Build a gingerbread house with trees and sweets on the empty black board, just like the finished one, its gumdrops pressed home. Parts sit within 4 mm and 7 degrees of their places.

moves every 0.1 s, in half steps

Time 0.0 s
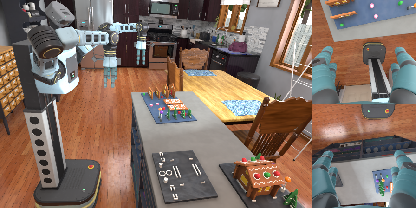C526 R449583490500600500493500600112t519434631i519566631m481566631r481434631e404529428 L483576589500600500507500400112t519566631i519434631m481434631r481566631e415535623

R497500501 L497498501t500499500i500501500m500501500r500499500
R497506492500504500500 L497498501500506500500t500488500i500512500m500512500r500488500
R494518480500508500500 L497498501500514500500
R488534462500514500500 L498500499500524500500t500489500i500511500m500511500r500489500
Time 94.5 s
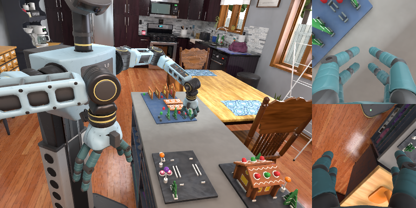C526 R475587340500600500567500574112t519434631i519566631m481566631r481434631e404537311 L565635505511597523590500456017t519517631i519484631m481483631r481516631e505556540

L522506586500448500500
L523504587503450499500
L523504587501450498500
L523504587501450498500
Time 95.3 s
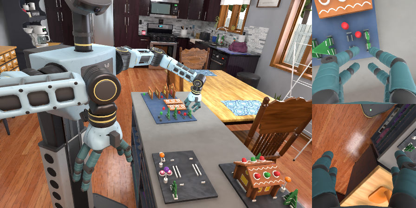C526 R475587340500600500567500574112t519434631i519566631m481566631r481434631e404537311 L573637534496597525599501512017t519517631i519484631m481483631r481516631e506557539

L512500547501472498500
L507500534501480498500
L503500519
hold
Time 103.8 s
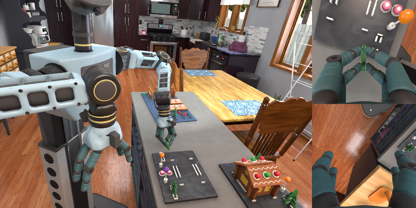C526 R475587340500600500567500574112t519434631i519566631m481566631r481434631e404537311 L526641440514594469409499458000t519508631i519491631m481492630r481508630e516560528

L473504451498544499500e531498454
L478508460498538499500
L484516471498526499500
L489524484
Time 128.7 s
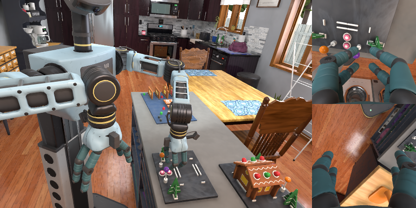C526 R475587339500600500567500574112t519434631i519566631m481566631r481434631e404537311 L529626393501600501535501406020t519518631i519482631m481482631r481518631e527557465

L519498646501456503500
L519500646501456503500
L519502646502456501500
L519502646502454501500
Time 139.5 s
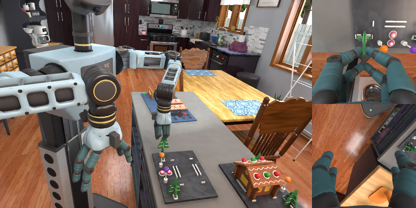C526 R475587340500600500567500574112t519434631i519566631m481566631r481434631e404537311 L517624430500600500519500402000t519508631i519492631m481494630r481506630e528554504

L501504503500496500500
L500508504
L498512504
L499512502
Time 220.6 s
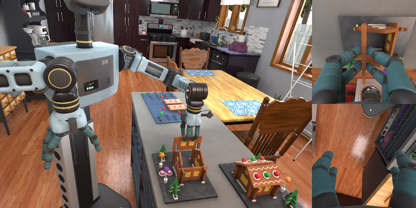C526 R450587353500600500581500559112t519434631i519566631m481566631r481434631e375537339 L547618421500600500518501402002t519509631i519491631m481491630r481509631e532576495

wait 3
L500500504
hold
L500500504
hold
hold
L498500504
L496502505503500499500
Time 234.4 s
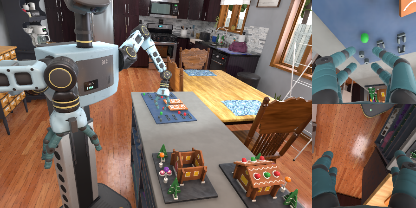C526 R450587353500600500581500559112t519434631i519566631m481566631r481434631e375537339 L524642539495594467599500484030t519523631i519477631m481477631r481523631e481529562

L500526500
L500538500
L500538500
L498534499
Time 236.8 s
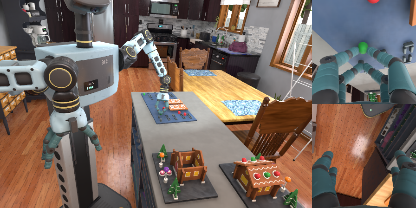C526 R450587353500600500581500559112t519434631i519566631m481566631r481434631e375537339 L524651539494594466599500484011t519511630i519484630m481492630r481504630e486535563

Lt500492497r500489494
Li500513495m500511495
Lt500491496m500512495r500488494
Li500514495
hold
Lm500512494
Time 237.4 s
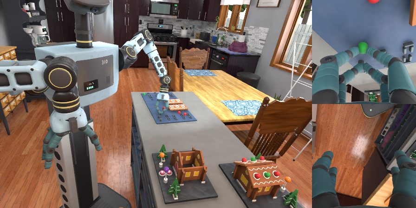C526 R450587353500600500581500559112t519434631i519566631m481566631r481434631e375537339 L524651539494594466599500484011t519511630i519484630m481493630r481504630e486535563

Li500515494m500513494r500487493
L499490502
L499474502
L511456509500496500500
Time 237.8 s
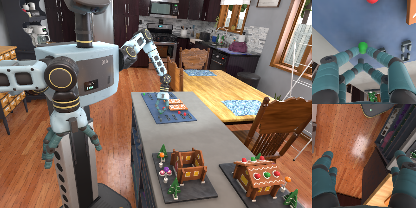C526 R450587353500600500581500559112t519434631i519566631m481566631r481434631e375537339 L524648539495594466599500484011t519511630i519484630m481493630r481504630e485534563

L531444524500488500500
L560448543500476500500
L586462563500466500500
L604478576498460499500
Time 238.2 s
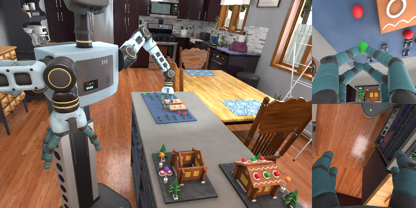C526 R450587353500600500581500559112t519434631i519566631m481566631r481434631e375537339 L535641547499594466600500498011t519511630i519484630m481493630r481504630e483532562

L615486583498456499500
L612492579500458500500
L600496572501462498500
L575504554501470498500
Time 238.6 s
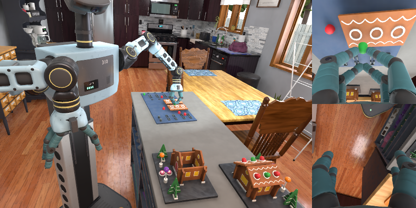C526 R450587353500600500581500559112t519434631i519566631m481566631r481434631e375537339 L553640559506594466598501520011t519511630i519484630m481493630r481504630e491539562

L547516533
L521520516503490499500
hold
L501506503
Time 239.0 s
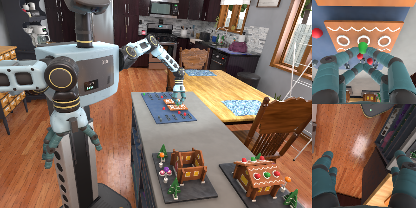C526 R450587353500600500581500559112t519434631i519566631m481566631r481434631e375537339 L557642562508594467597501526011t519511630i519484630m481493630r481504630e495543561

hold
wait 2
L498500499
L498502499
L498506499502500501500
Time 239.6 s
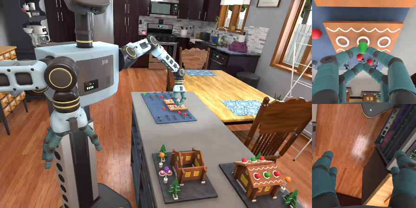C526 R450587353500600500581500559112t519434631i519566631m481566631r481434631e375537339 L557643563509594467597500526011t519511630i519484630m481493630r481504630e496544561

L498508499
L498508499
L498508499
L498510499
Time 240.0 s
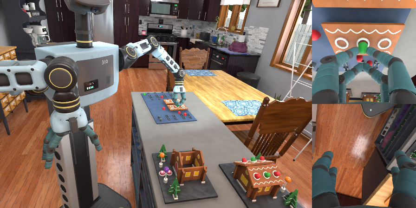C526 R450587353500600500581500559112t519434631i519566631m481566631r481434631e375537339 L557644563508594468596501526011t519511630i519484630m481493630r481504630e496544561

L497510501
L496508500
hold
L498498499
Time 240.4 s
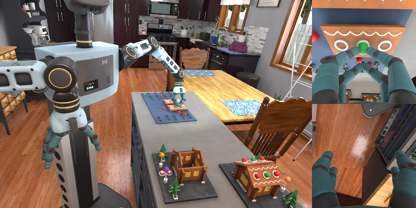C526 R450587353500600500581500559112t519434631i519566631m481566631r481434631e375537339 L557645562508594468596500526010t519511630i519484630m481493630r481504630e497545560

hold
hold
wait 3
L496498500t500494498i500512496m500510496r500490495
Lt500498500i500504499m500503499r500497499
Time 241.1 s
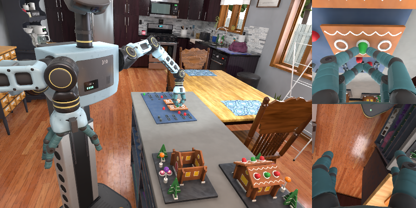C526 R450587353500600500581500559112t519434631i519566631m481566631r481434631e375537339 L557645562508594468596501526011t519511630i519484630m481493630r481504630e497545560

Lt500501500i500499500m500499500r500501500
L497494501t500503500i500497500m500497500r500503500
L496478498t500505500i500495500m500495500r500505500
L492460499t500509500i500492500m500490500r500513500
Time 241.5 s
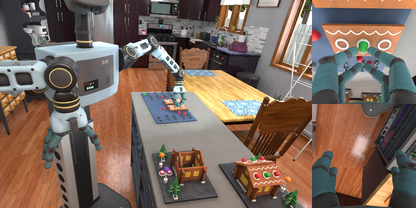C526 R450587353500600500581500559112t519434631i519566631m481566631r481434631e375537339 L557644563508594468597501526019t519515631i519480631m481489630r481508630e496544561

L475464493498500499500t500506500i500496500r500513500
L459480489i500501500m500493500r500510500
L462500488m500496501r500505501
L473512493498502499500
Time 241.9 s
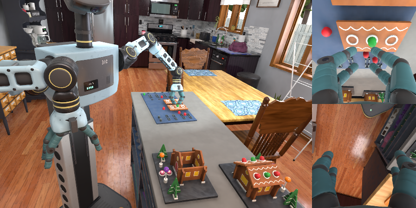C526 R450587353500600500581500559112t519434631i519566631m481566631r481434631e375537339 L552641561509594468596500526025t519520630i519479631m481480631r481519631e492539562

L488518497t500500501
L496520498r500501500
L498520499
L496524498500500500500t500502501
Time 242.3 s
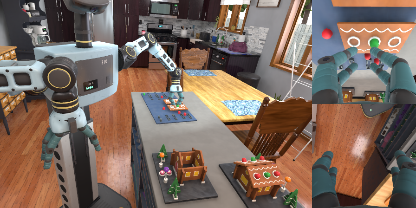C526 R450587353500600500581500559112t519434631i519566631m481566631r481434631e375537339 L551642561510594468597499526023t518519630i519480631m481480631r481520631e492540562

L498524499i500499500
Lt501503501
Lt501503502
hold
Lt502504503
hold
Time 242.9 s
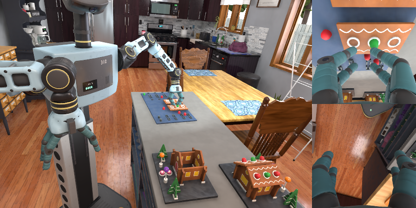C526 R449587352500600500581500559112t519434631i519566631m481566631r481434631e375537339 L551643561511594469597497526024t518519630i519479631m481480631r481521631e492540562

L498520499
Lt502505503
L498514499
L500500500
L500488500
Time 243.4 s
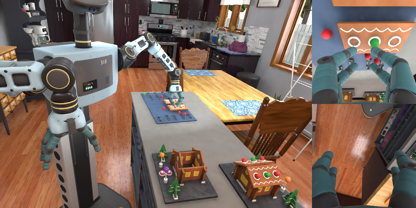C526 R450587353500600500581500559112t519434631i519566631m481566631r481434631e375537339 L551642561511594469597498526025t519521631i519479631m481480631r481521631e492539562

L502476501t502504502
L499468502t501503501
L498466499t499499499
L494474498t498497498
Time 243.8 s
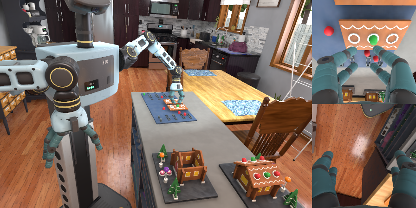C526 R450587353500600500581500559112t519434631i519566631m481566631r481434631e375537339 L552638561509594467597500526029t520524633i519479631m481480631r481521631e490537562

hold
hold
Lt500499500
hold
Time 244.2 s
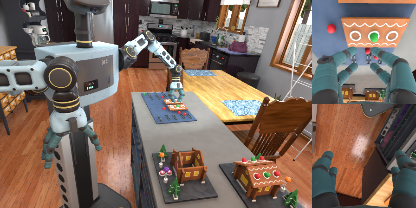C526 R450587353500600500581500559112t519434631i519566631m481566631r481434631e375537339 L551637561509594467597500526026t518521631i519479631m481480631r481521631e489536562

hold
B499501501
B495506510
B487516527
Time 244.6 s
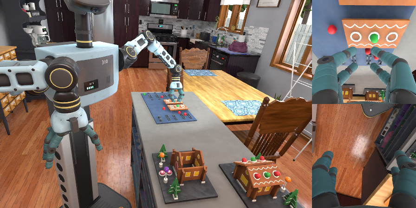C526 R451587354500600500580500560112t519434631i519566631m481566631r481434631e376537340 L550636563509594468596500527025t519520631i519479631m481480631r481521631e488536564

B478527544
B472535556
B468538562
B469537560
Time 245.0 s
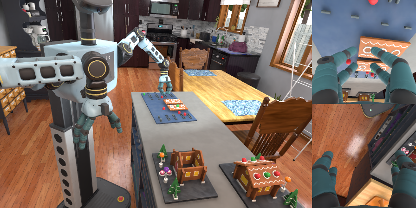C526 R465586379500600500570500571112t519434631i519566631m481566631r481434631e393537352 L530637600514594469591500541025t519520631i519479631m481480631r481521631e469536590

B474532552
B481523538
B490512520
hold
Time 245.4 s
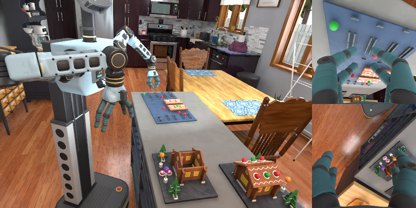C526 R471586398500600499561500579112t519434631i519566631m481566631r481434631e404538362 L510637626518594471586500552025t519520631i519479631m481480631r481521631e451536608

hold
hold
hold
hold
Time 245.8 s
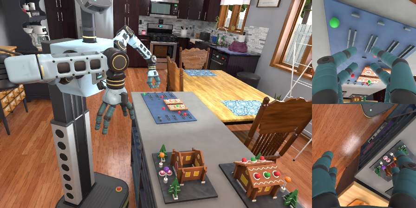C526 R472587396500600500561500579112t519434631i519566631m481566631r481434631e404537362 L511636624518594471586500552025t519520631i519479631m481480631r481521631e452536608

hold
hold
hold
hold
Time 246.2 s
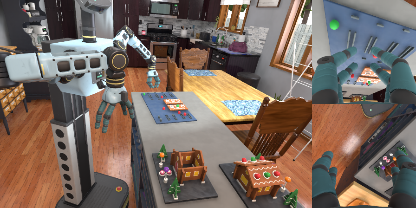C526 R472587397500600500561500579112t519434631i519566631m481566631r481434631e404537362 L511637625518594471586500552025t519520631i519479631m481480631r481521631e452536608

hold
hold
L516504489500492500500t500502500i500498500m500498500r500502500
L534510478500482500500t500503500m500497500
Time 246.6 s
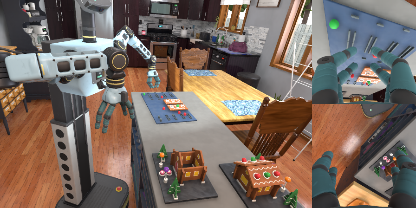C526 R472587397500600500561500579112t519434631i519566631m481566631r481434631e404537362 L512637624518594471585500552026t519521631i519479631m481479631r481521631e452536608

L561516461500470500500r500502500
L578520451500462500500
L581522448500460500500
L573520453501462498500
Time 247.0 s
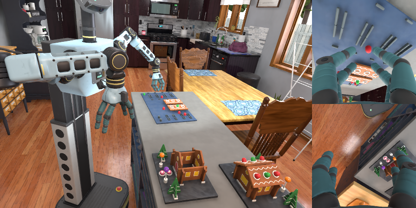C526 R472587397500600500561500579112t519434631i519566631m481566631r481434631e404537362 L523640618522594475574500567030t519523631i519477631m481477631r481523631e457538608

L555516463501470498500
L538510473501480498500
L520504485
hold
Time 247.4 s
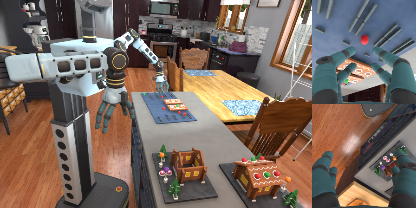C526 R472587397500600500561500579112t519434631i519566631m481566631r481434631e404537362 L531642613526594479564500577030t519523631i519477631m481477631r481523631e461540608

hold
hold
hold
L497520501500498500500
L497538501
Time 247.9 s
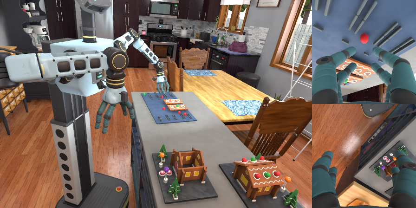C526 R472587397500600500561500579112t519434631i519566631m481566631r481434631e404537362 L532643613526594479564500577030t519523631i519477631m481477631r481523631e462541608

L497548501
L498542499
L497526501
hold
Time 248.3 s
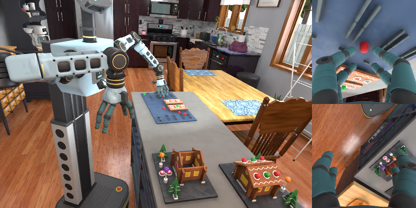C526 R472587397500600500561500579112t519434631i519566631m481566631r481434631e404537362 L532650613526594479563500578030t519523631i519477631m481477631r481523631e465545608

hold
Lt500494500i500504500m500505500r500495500
hold
L498500499t500494500i500504500m500505500r500495500
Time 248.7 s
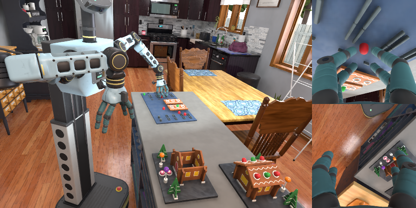C526 R472587397500600500561500579112t519434631i519566631m481566631r481434631e404537362 L531651613526594479563500578024t519519631i519480631m481480631r481520631e465545608

Lt500494500i500504500m500506500r500495500
Lt500494500i500504500m500505500r500495500
Lt500494500i500504500m500505500r500495500
Lt500499500i500499500m500506500r500495500
